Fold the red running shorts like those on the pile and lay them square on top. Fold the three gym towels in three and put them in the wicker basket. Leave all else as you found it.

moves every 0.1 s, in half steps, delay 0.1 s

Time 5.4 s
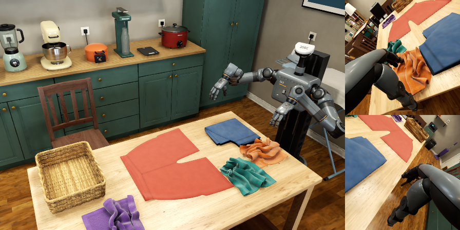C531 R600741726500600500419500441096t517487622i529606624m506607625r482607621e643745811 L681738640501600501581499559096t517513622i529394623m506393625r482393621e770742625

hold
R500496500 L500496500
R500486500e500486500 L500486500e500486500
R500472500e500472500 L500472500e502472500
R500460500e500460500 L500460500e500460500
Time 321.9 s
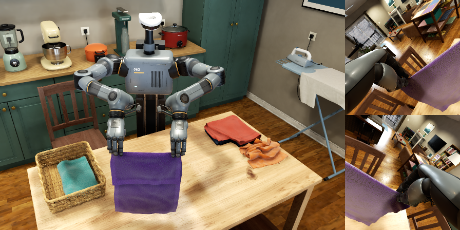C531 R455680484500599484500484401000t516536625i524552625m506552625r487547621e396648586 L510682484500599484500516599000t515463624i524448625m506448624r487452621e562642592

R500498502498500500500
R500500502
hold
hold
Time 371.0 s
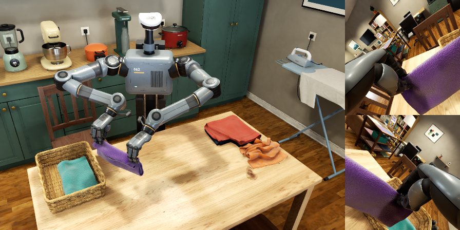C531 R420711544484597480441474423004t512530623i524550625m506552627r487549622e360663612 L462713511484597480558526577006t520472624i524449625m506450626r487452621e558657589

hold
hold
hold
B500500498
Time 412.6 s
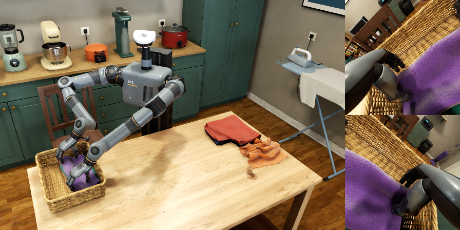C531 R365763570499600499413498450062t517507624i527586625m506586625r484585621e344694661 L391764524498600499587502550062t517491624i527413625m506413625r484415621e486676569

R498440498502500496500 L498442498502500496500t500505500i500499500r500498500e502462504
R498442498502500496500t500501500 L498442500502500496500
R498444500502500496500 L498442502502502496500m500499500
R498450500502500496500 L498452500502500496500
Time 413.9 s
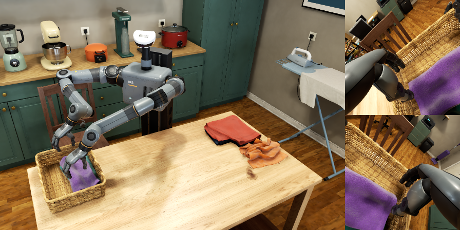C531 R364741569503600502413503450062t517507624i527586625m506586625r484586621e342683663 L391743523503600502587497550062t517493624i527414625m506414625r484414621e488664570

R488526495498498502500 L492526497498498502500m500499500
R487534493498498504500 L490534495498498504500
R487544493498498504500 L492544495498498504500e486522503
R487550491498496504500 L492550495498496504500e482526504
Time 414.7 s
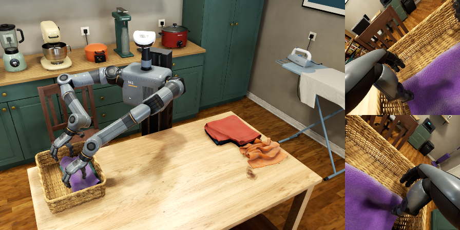C531 R360758567499600500415499448064t516507624i527587625m506587625r484587621e343690661 L388759521499600499585501553064t517494624i527413625m506413625r484413621e483674571

R500548502498500502500 L500548500
R500540500 L500540500498500502500
R500530500 L500530500
R502522502500500502500 L500522500
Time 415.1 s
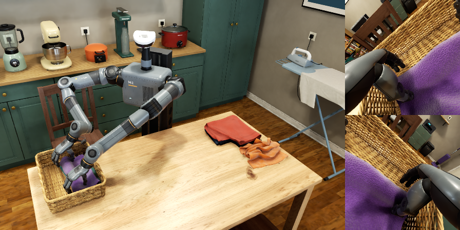C531 R359768567498600498415497447064t516507624i527587625m506587625r484587621e344695660 L388770522498600498585503553064t517494624i527413625m506413625r484413621e481681572

R500512502
L502504500
hold
L500502500
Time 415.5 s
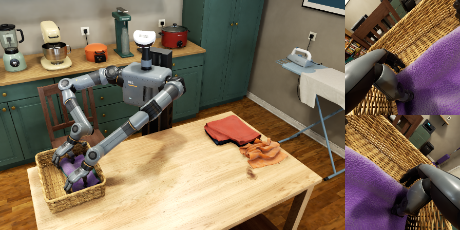C531 R360771567497600498415497447064t517507624i527587625m506587625r484587621e345696660 L388772522497600498585503553063t517493624i527413625m506413625r484413621e480683572

hold
Rt500501500i500499500m500497500r500498500 Lt500497500i500502500m500503500r500503500
R502500500t500504500i500496500m500495500r500496500 Lt500495500i500504500m500505500r500505500
Rm500495500r500496500 L502502500t500495500m500505500
Rt500504500i500496500m500495500r500496500 Lt500495500i500504500m500505500r500505500
Rt500504500i500496500m500495500r500495500 Lt500495500i500505500m500505500r500505500
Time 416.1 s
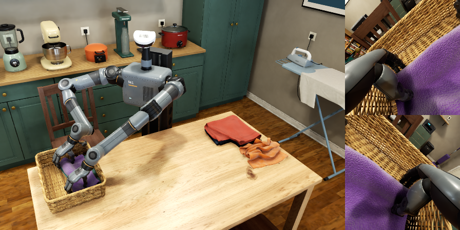C531 R360771567497600498415497447058t517509624i527583625m506583625r484584621e345696660 L388772522498600498585503553057t517490624i527416625m506417625r484417621e480683572

Ri500496500m500495500r500495500 Lm500505500r500505500
Rt500504500i500495500m500495500r500495500 Lt500496500i500505500m500505500r500505500
Rt500504500i500495500m500494500r500494500 Lt500496500i500505500m500505500r500505500
Rt500504500i499494500m500494500r500494500 Lt500495500i499505500m500505500r500505500
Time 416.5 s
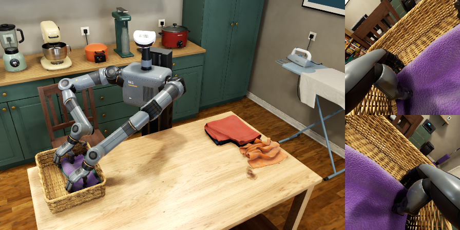C531 R360771567497600498415497447050t517511624i526579625m506577625r485578621e345696660 L388772522498600498585503553048t517487624i526422625m506423625r485423621e481683572

Rt500505500i499494500m500494500r501494499 Li499506500m500505500r500505500
Rt500505500i499494500m500494500r501494499 Lt500495500i499506500m500505500r500505500
Rt500505500i499494500m500494500r500494500 Lt500495500i499506500m500505500r500505500
Rt500506500i499493500m500494500 Lt500494500i499506500m500505500r500505500
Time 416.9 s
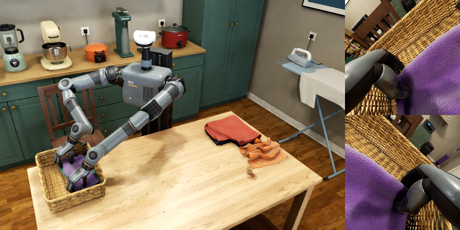C531 R360771567497600498415497447040t517514624i526571625m506570625r485570621e345696660 L388772522497600498585503553040t517485624i526428625m506429625r485429621e481683572

Rt500506500i499493500m500494500r500495500 Li499507500m500505500r500505500
Rt500507499i499493499m500494499r500495500 Lt500493500i499507500m500505500r500505500
Rt500508499i499492499m500494499r500495500 Lt500493500i499507500m500506500r500505500
Rt500508500m500494500r500495500 Lt500497499i499508499m500506499r501506500
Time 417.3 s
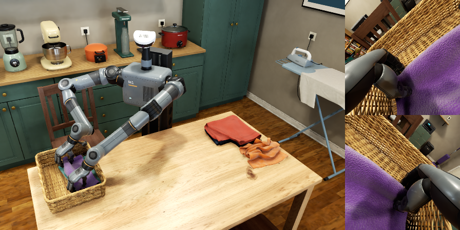C531 R360771567497600498415497447029t517518624i525564625m506563625r486564621e345696660 L388772522497600498585503553032t516483624i525435625m506435625r486435621e481683572

Rt500507500i499494500m500495500r500495500 Li499509499m500506499r501506500
Rt500501500i499494500m500494500r500495500 Li499508499m500506499r501506500
Ri499493499m500493499r500495500 Li499508499m500505500r501506499
Ri499492499m500493499r500494500 Li499508499m500505500r501507499
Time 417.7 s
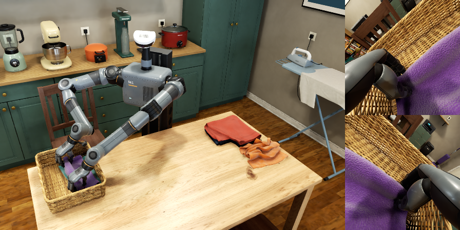C531 R360771567497600498415497447021t516520624i525559626m506558625r486558621e345696660 L388772522497600498585503553027t516485624i524442626m506440625r486441622e480683572

Ri499492499m500493499r501494500 Lt500496500i500505499m500506500r501506499
Ri499493499m500493499r501494500 Li500502499m500506499r501506500
R502502500t501514498i500494498m500497498r500494499 Lm500507499r501506500
Rt502528494i499487495m500494496 Lm500507499
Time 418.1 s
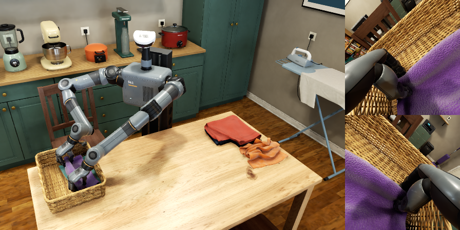C531 R360771567497600498415496447019t516517624i524553626m506552626r487551622e345696660 L388772522497600498585503553024t517486624i524445626m506445625r487447621e480683572

Rt504539488i498481491m500490494 Lm500507499
Rt505540486i498479490m500489494 Lt500480497i499510496m500504497
Rt505539486m500488494 Lt502467493i499517494m500507495r500502499
Rt505539486i498479490 Lt503459487i498521490m500510493
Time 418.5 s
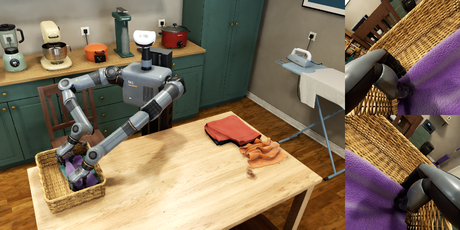C531 R360771567497600498415497447012t516523624i524551625m506552625r487549621e345697660 L388772522497600498585503553020t518484624i524446625m506449626r487451622e480683572

Rt505539485i498478489m500487494 Lt503463487i498521491m500512494
Rt505540485i498477489m500486494 Lt503464487
R500502502r500494497 L502502500i498521490m500513494
Rm500486493 Lt503463487i498522490m500514494
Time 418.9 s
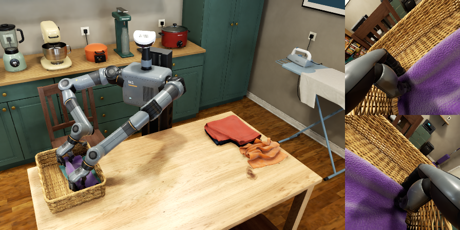C531 R360771567497600498415497447011t516524624i524551625m506551626r487550622e345697660 L388772522497600498585504553011t518477623i524449625m506449625r487450622e481683572

Rt505541484 L504504498i498522489
R502500502 L504504498t503462486
L504504500t503461486
L506502501
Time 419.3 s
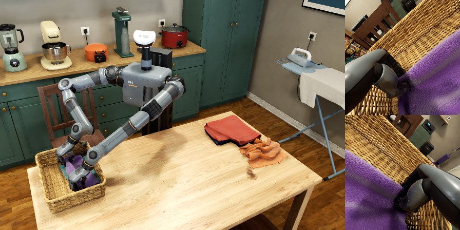C531 R360771567497600498415496447011t516523624i524550625m506551626r487549621e345697660 L388772522497600498585504553011t517477624i524450625m506450626r487450622e481682572

R502502500
hold
R502500502 L504504500
R502500502 Lt503461485i498522489
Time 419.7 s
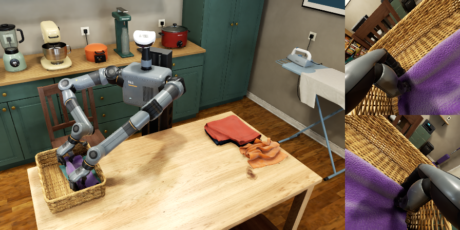C531 R361771567497600498415496447011t516523624i524550625m506551626r487549621e345697660 L388772522497600498585504553010t517477624i524450625m506450626r487450622e481682572

L504504500
R504502500 L506504499
L506504499
L506504501
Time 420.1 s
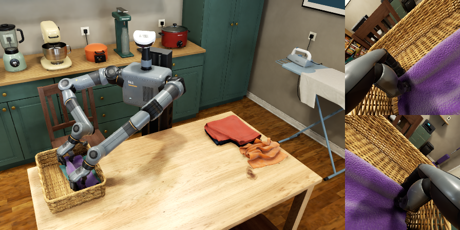C531 R361771567497600498415496447011t516523624i524550625m506551626r487549621e345697660 L389772522497600498585504553011t517477624i524449625m506450626r487450622e482681571

R502500500
hold
R502500500
hold
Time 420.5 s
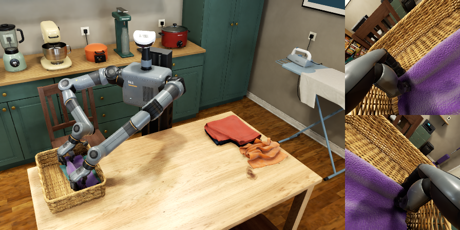C531 R361771568497600498415496447011t516523624i524550625m506551626r487549621e345697660 L389772522497600498585504553011t517477624i524449625m506450626r487450622e482681571

hold
hold
hold
R500502502 L504502500
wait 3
R500494500 L502496500500500500500
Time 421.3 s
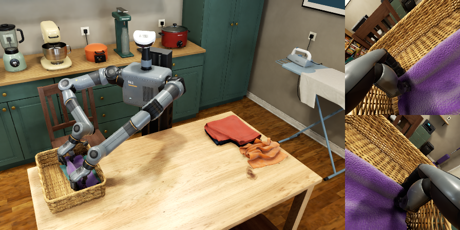C531 R361771568497600498415496447011t516523624i524550625m506551626r487549621e345697660 L389772523497600498585504553011t517477624i524449625m506450626r487450622e482681571

R500486500 L502488500
R502476502498500502500 L502478500500500502500
R502466502498500504500 L502468500498500504500
R502458502498500504500 L504456502498500504500e517464494
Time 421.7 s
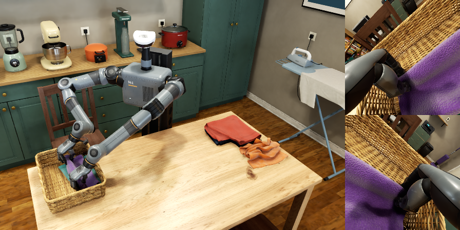C531 R362767568496600497415495447011t516523624i524550625m506551626r487549621e344696660 L390769523496600498585505553010t517476624i524450625m506450626r487450622e484679570

R504452500498500504500 L506450503498500504500
R504450502498500504500e496476504 L506448503497500506500
R504448502497498506500e496472504 L506450503497500506500
R506448501495498506500 L506450503497498506500
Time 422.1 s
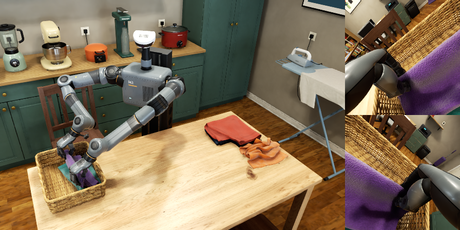C531 R362757568493600496415492447011t516523624i524550625m506551626r487549621e343692662 L390758523492600495584509553010t517476624i524449625m506449626r487450622e488672569

R506450503496498504500 L506452505498498504500
R504458502498498504500 L506458505498500504500
R502464502 L506464505498500504500
R502472500500500502500 L506472503
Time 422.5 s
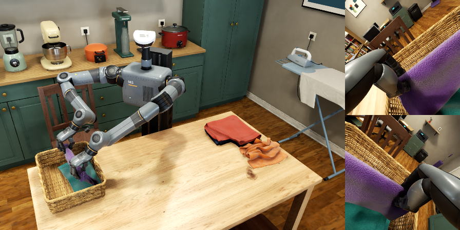C531 R363747569490599493417488446011t516523624i524550625m506551626r487549621e342687663 L391749524489599493584513553010t517476624i524449625m506449626r487450622e494667567

R502480500498500502500 L504480500
R502490500 L502492502500500500500
R500498500500500502500
R500500500 L500500500
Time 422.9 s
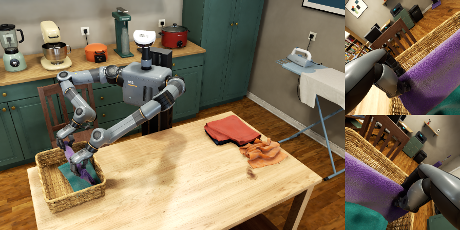C531 R363744569489599492417486446011t516524624i524550625m506551626r487549621e342686663 L392745524489599493583514554010t517476624i524449625m506449626r487450622e496665567

hold
hold
hold
hold
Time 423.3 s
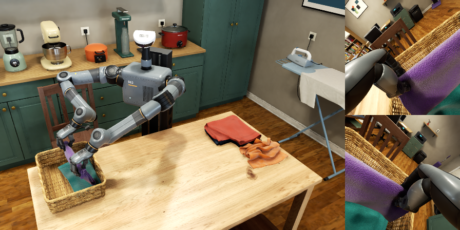C531 R363744569488599493417486446011t516524624i524550625m506551626r487549621e342686663 L392745524489599493583514554010t517476624i524449625m506449626r487450622e496665567

hold
hold
hold
hold
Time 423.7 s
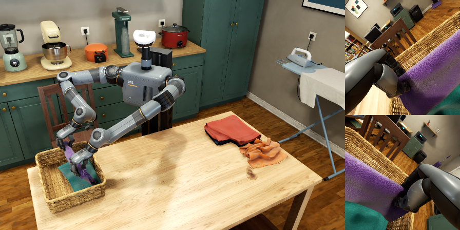C531 R363744569488599493417486446011t516524624i524550625m506551626r487549621e342686663 L392745524489599493583514554010t517476624i524449625m506449626r487450622e496665567

hold
hold
hold
hold
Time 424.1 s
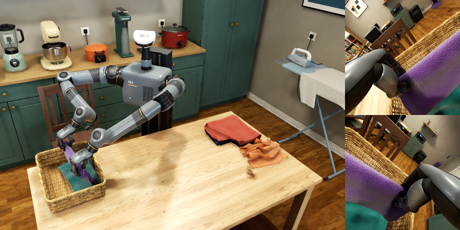C531 R363744569488599493417486446011t516524624i524550625m506551626r487549621e342686663 L392745524489599493583514554010t517476624i524449625m506449626r487450622e496665567

hold
R500484500500498500500 L502484500
R500468500 L502468500500498502500e506476505
R502450500498496502500 L506448503498496502500e510466505
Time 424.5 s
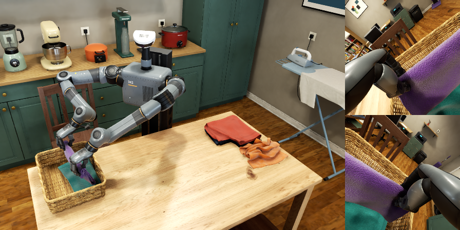C531 R363742568488599493417486446011t516524624i524550625m506551626r487549621e342685663 L392743524488599493583514554010t517476624i524449625m506449626r487450622e497664567

R504436498498494502500 L510438505498494502500e515456507
R506422497498494502500 L514422501498494502500
R511418495498494502500e500462504 L520420502500494502500
R513430493500492502500 L526430502500492502500
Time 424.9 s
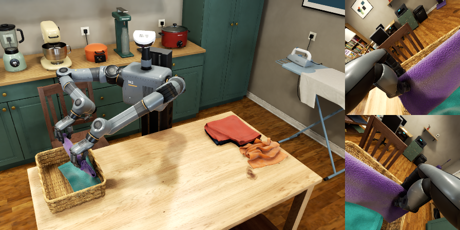C531 R364728568487599491419484443011t516524624i524550625m506551626r487549621e342680665 L394729524487599491581516557010t517476624i524449625m506449626r487450622e500655569

R515448491500490502500 L530450503498492502500
R519468488500488502500 L534470501498490502500
R524486484500486502500 L542486498500486500500
R534492477500484500500 L553494495500484500500m500514492
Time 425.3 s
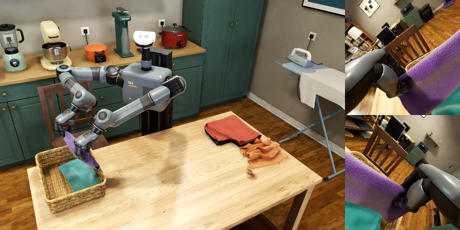C531 R367718566487599490424483437010t517524624i524550625m506551626r487549621e342675664 L401720524487598489576518563010t516476624i524449625m506449626r487450622e508648570

R545494474498484500500 L565494494500484500500e552486503
R555494471498484500500 L577494493500484500500e560486506
R563496470500484500500 L583494492500484500500e566490508
R569496466500484500500 L589498492502484500500e571496513
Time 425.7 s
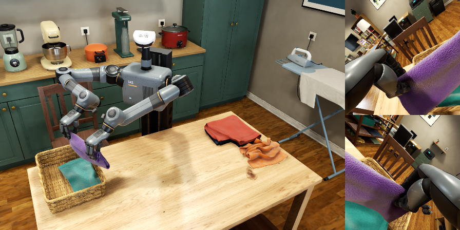C531 R377717560488599487432483429010t517524624i524551625m506551626r487548621e343676658 L415718523488598487568518571010t515476624i524449625m506449626r487449622e519646571

R570496464500484500500 L591498490502484500500e573496517
R571498466500484500500 L591498490500484500500e570498521
R571496468500484500500 L591498492500484498500
R569498470500482500500 L587498494500484498500
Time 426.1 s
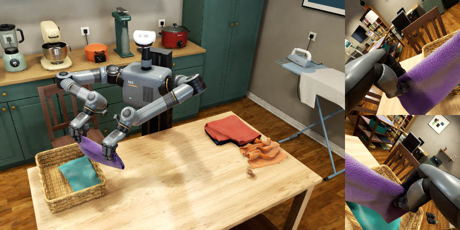C531 R393717552490599487441483421010t518524624i524551625m506550626r487548621e348679646 L435718521489598486559518579010t515476623i524450625m506449626r487449622e535646574

R567498472500484500500 L585498494500484500500
R569502474500486500500 L583500494500488500500r501508496
R571502474500488500500e533502453 L585502494502490498500e557504533
R575504473500490498500t503541484e539500449 L587504492502490498500e557504537
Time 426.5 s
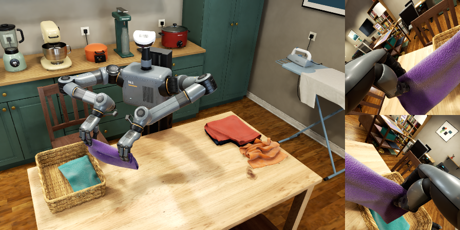C531 R407717546491599486450483415010t518524624i524551625m506550626r487547620e354681635 L453718519491598485551518584010t514476623i524450625m506449626r487450622e549647580

R577504471500490498500e543502448 L589506492502490498500e557510539
R581508471500490500500e549506448 L591508492502490498500
R583508474500490500500e551506452 L591510492502490498500
R583510476500490498500e552504455 L591510492500490500500e556528547
